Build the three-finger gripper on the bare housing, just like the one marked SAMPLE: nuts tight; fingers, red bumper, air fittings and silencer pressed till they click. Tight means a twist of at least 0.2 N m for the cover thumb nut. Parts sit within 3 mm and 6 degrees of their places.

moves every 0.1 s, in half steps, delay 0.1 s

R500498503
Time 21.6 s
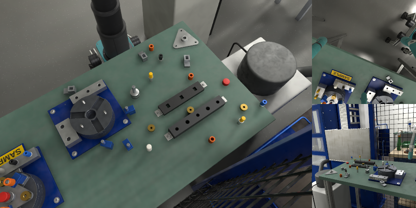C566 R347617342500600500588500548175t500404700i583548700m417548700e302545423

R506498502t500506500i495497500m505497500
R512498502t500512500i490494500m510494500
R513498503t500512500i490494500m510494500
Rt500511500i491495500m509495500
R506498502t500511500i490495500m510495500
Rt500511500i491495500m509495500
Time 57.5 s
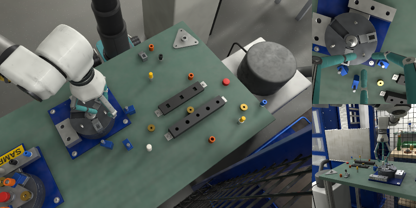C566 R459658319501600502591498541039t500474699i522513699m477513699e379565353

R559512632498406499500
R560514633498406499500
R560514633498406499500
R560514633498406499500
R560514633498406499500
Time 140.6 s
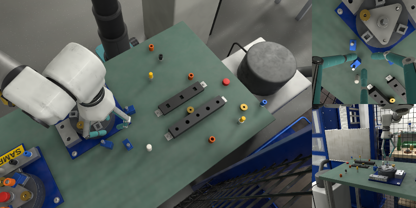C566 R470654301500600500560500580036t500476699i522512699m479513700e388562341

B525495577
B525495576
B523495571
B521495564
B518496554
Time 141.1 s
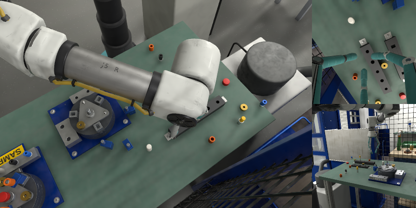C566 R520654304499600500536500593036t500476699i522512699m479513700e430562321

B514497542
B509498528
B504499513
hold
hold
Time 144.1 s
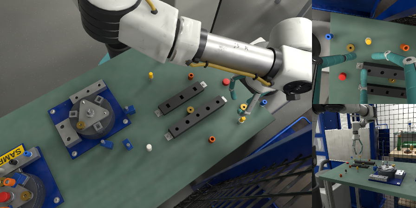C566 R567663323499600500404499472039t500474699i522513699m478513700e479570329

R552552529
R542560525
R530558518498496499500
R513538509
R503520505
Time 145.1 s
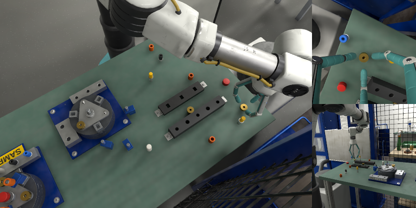C566 R576675327500600500412500452039t500474699i522513699m478513700e490578339

R500534506
R500534503
R500522503
hold
hold
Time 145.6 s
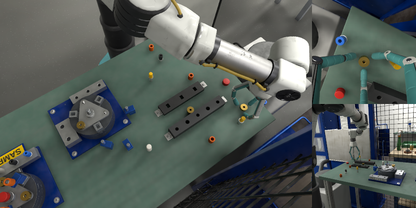C566 R576681327500600500412500452039t500474699i522513699m478513700e491581341

Rt500503500i498499500m503498500
Rt500505500i493496500m505497500
Rt500505500i492495500m505497500
Rt500505500i496498500m505497500
Rt500505500i497498500
Rt500504499i496497499m506497498
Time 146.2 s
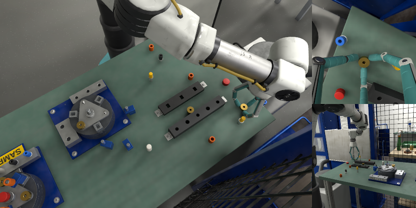C566 R576682327500600500412500452025t500480699i516509699m483509700e492581341

Rt500506498i490494497m510494496
Ri491495497
Rm509495497
Ri491496497
Rt500506498
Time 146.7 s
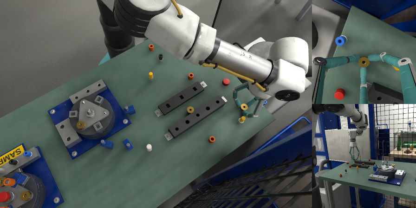C566 R576682327500600500412500452021t500483699i515508699m485508699e492581341

Rm510495497
Ri490495496
hold
Rt500506498m511494496
R497484503i489495496
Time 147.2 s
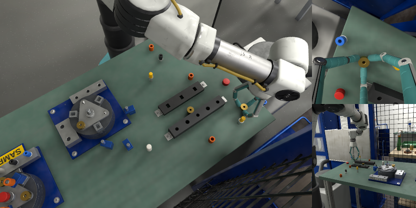C566 R576682327500600500412500452021t500483699i514508699m485508699e492581341

R495464503t500507498m512494496
R480442502i489494496
R455428504
R419430502e414450422
R387440503i488494496m513494496
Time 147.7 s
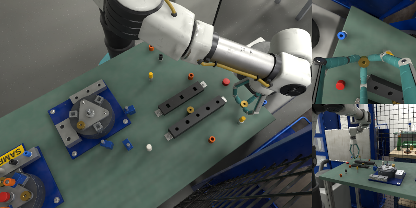C566 R573674327501600500412500452021t500483699i514508699m485508699e488577337

R364452505502492501500t500508497m513494495
R351462505502476501500
R347468506503460503500
R346470505502446501500
R347472506500438503500
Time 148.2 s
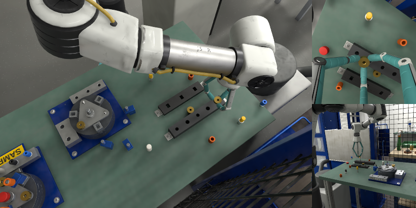C566 R546665327501600500419501441020t500484698i514508699m485508699e463568320

R347472506500434503500
R349470505500432503500t500507498i487493495
R349470505503432503500
R349470505503432503500
R349472505502434501500
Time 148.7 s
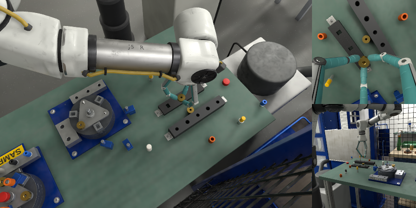C566 R516660327501600500454500411020t500483698i514508699m485508699e434564313

R349472505502434501500
R349472505500434503500
R350472506500432503500
R350472506500432503500
R350472506502432501500
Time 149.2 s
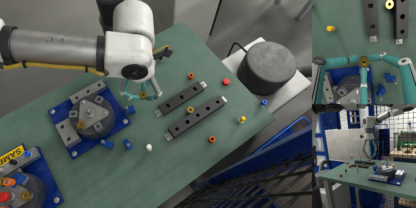C566 R486655327501600500498500400020t500483698i514508699m485508699e403560315

R349470505502434501500
R351472505502434501500e345482586
R351472505500434500500e350484598
R359480505499432502500e365486603
R370490505499432502500e385488601
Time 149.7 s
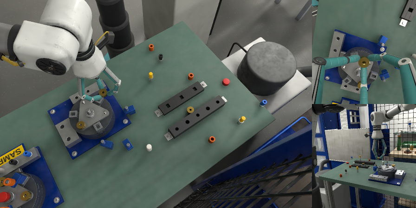C566 R456650326501600500543500410020t500483698i514508699m485508699e372556329

R397510507500442503500
R431530504502458501500
R462534502502476501500
R483524501i486494495
hold
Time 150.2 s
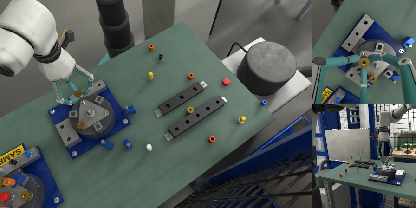C566 R439653327500600500569500428020t500483698i514508699m485508699e356554343

hold
hold
hold
R500498503
hold
R502500501
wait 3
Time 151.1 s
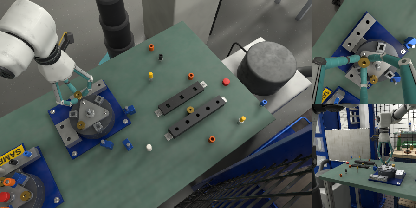C566 R438655326500600500570500428020t500484698i514509699m485508699e356553343

hold
R503510503497500500500
R503522505496500499500
R503530505t500506498i486493494
R502530504
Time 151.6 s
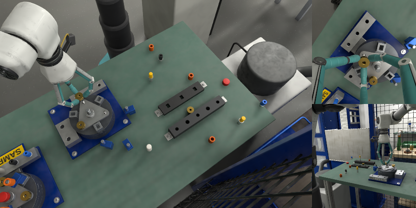C566 R439657326500600499570499428020t500484698i514509699m485508699e357553343

R500526503
R500520503
R503516503
R502512504
R500512503
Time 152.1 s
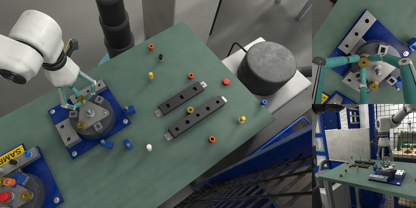C566 R439662327500600499570499428020t500483698i513508698m485507699e358553341

R500512503i488493495m514495495
hold
hold
hold
hold
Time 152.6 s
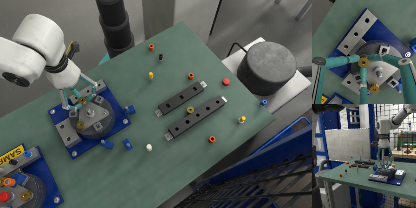C566 R439664326500600499570499428020t500483698i514508698m485508699e359553340

hold
R500494503
R502492501503506500500
R502492501503542500500e497508503
R502494501503586500500e497508503
R500494503500620500500
R500494503500636500500e493508505
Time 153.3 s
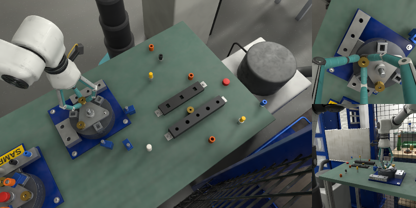C566 R439664326500600500549500413021t500483698i514507698m485508699e359554340

R502494504500640500500i486495495m512493495
R502494504500642500500e491512508
R502494504500644500500
R502494504500644500500
R502494504500644500500
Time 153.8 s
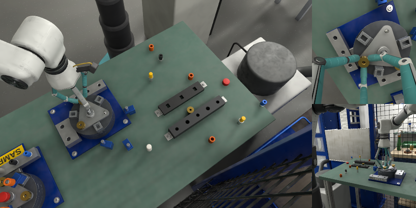C566 R439664326500600500456500410021t500483698i514508698m485508699e359556341

R502494504500644500500
R502494504500644500500
R502494504499644502500
R502494504499644502500t500506499m513492495
R502494504499642502500
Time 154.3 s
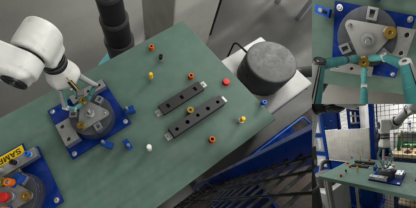C566 R439664326500600500401500487021t500483698i514508698m485509699e359555341

R502494504500642500500
R502494504500642500500
R502494504500644500500
R502494504499644502500
R503494503499644502500
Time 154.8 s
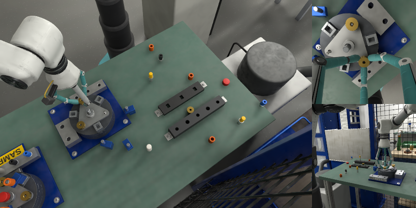C566 R439664326500600500434500575021t500483699i515508698m486508699e359555340

R503494503499644502500
R503494503500644500500i485494495m511491496
R503494503498644499500
R502494501498644499500
R502494501500644500500
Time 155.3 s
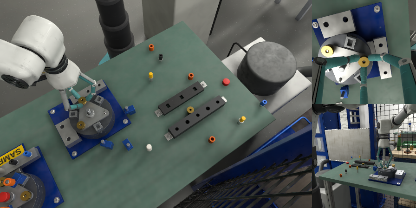C566 R439664326500600500526500597021t500483699i515508699m486508699e359554340

R502494501500644500500
R502494501500644500500
R502494501500642500500
R502494501500636500500t500505498i489496496m509494496
R502494501500600500500t500502500i496499499m503498499
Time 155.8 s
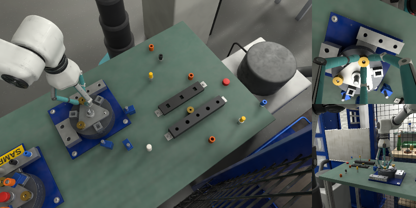C566 R439664326500600500595500532021t500482699i515508699m485507699e359554340

R500492503t500499500i501500500m500501500
Ri501501500m499501500e480550520
Rt500499499i502501500m498501500e482550521
Rt500498500i502501500m497501500e483550520
Ri502501500e483550517
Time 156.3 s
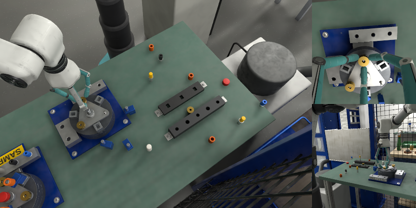C566 R439663326500600500600500499026t500480699i517509699m483509699e359554340

Rm497502500e483550517
Rt500499500i501501500e483550517
Ri501501500e483550517
R500496503500498500500
R502492501500484500500
R502486501500464500500
R500486503500428500500
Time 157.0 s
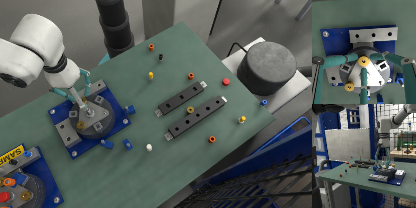C566 R439663326500600500600500503031t500478699i519511699m481511699e359554340

R500490503500396500500
R499496504500374500500
R503498503500362500500
R500498503500358500500
R500498503500358500500
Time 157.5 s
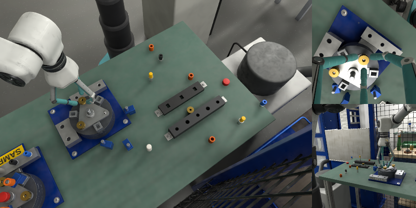C566 R439662326500600500572500570031t500478699i519511699m481511699e359552340

R500498503500358500500
R500498503500358500500
R502498501498356499500e484536513
R502498501498356499500
R503498503498354499500
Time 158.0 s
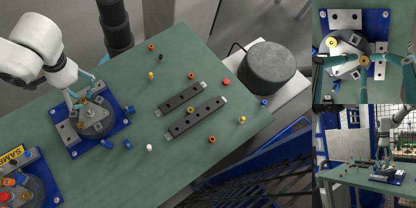C566 R439662326500600500485500599031t500478699i519511699m481511699e360550339

R500500506500350500500
R502498504500354500500
R500496503500356500500
R500496503500358500500
R500498503500358500500
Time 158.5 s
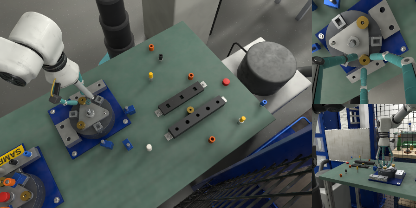C566 R439662326500600500408500540031t500478699i519511699m481511699e359552340

R500498503500358500500
R500498503500358500500e483538514
R500498503500358500500
R500498503501356498500
R500498503501352498500
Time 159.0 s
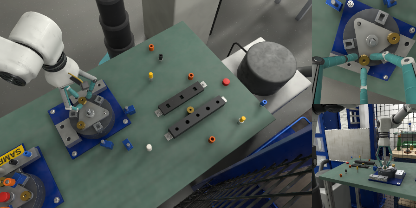C566 R439662326500600500415500448031t500478699i519511699m481511699e359553340

R500498503500356500500
R503498503500356500500
R502498504500356500500
R500498503500356500500e492520506
R500498503500358500500
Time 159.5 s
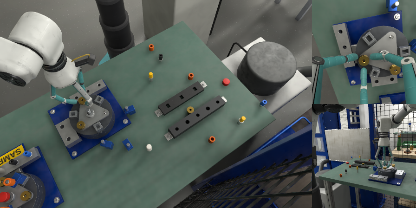C566 R439662326500600500498500400031t500478699i519511699m481511699e359552340

R502496501500358500500
R500498503500362500500e500502500
R500504503500384500500
R500510503500414500500
R500510503500448500500
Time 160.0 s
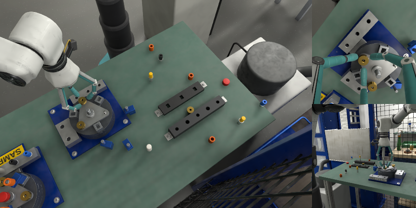C566 R439662326500600500577500437031t500478699i519511699m481511699e359554341

hold
hold
Rt500502500i499499500m502499500
R500498503t500504500i497498500m504498500
Rt500504500m504498500
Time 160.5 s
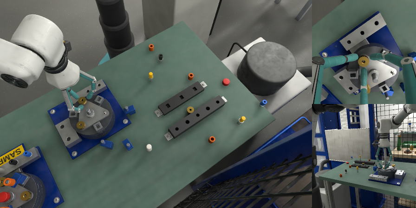C566 R439663326500600500587500450029t500479699i518510699m481510699e359554340

Rt500504500i497499500m503498500
Rt500502499i497499499m503498499
Rt500506498i493496498m508495497
Rt500505498i495497498m507496497
Rt500505498i494497498m508496497
Rt500506498i494497498
hold
Rm508495498
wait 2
R500498503500546500500
R500498503500592500500e497508503
